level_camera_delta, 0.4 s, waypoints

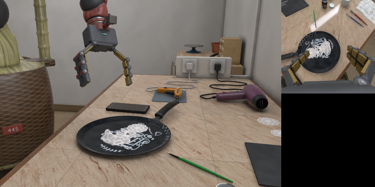R -92 178 720, 20 85 -49, -79 -16 -59, 132. Camera 1097, 0 27 96, 100 0 0

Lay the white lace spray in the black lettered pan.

done
